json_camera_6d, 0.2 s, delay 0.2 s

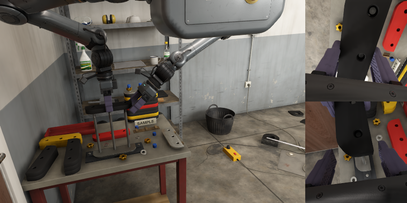R -93 21 933, -70 71 7, -25 -33 91, 76. L -189 21 908, 5 93 36, -25 -33 91, 53. Base. Camera 573, -5 -93 -36
{"right": {"position": [-0.093, 0.021, 0.933], "rotation": [-0.670, -0.620, -0.409, -0.245, -0.335, 0.910], "gripper": 0.076}, "left": {"position": [-0.189, 0.021, 0.908], "rotation": [-0.967, 0.137, -0.215, -0.250, -0.335, 0.909], "gripper": 0.053}, "base": [0.000, 0.000, 0.000]}

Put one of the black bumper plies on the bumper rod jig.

{"right": {"position": [-0.117, 0.030, 0.929], "rotation": [-0.669, -0.622, -0.407, -0.244, -0.333, 0.911], "gripper": 0.076}, "left": {"position": [-0.188, 0.044, 0.916], "rotation": [-0.967, 0.137, -0.215, -0.250, -0.335, 0.909], "gripper": 0.043}, "base": [0.000, 0.000, 0.000]}
